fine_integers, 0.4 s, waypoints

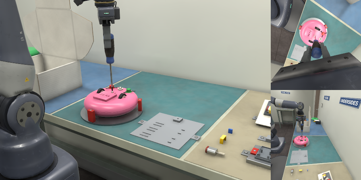R 422 -3 250, 3 5 -100, 70 71 5, 33. Base. Camera -317 -677 464, 74 57 -36, 59 -80 -5
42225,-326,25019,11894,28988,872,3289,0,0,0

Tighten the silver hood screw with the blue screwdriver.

42094,-558,24202,4606,31153,840,2370,0,-11,-4
